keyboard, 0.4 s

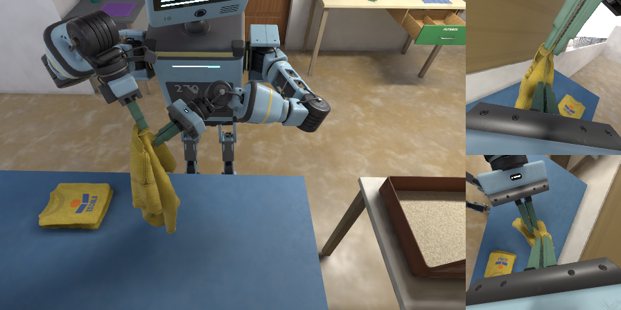R -217 447 485, 26 94 -20, 51 -31 -80, 4. L -198 521 500, -76 25 -60, -62 1 79, 2. Base. Camera 1000, 0 76 65, 100 0 0

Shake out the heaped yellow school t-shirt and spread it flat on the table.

R> a4 r10 z46 L> x2
